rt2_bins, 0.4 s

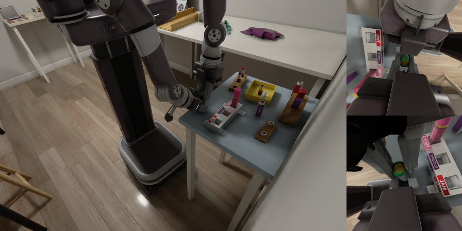R 392 82 20, -3 70 -71, 100 3 -1, 24. L 392 93 69, 0 -17 -99, -100 -4 1, 24. Base. Camera 761 -324 490, -59 43 -68, 63 77 -7

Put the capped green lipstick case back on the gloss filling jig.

0 128 124 129 128 128 128 146 129 128 127 128 128 128 254 128 128 128
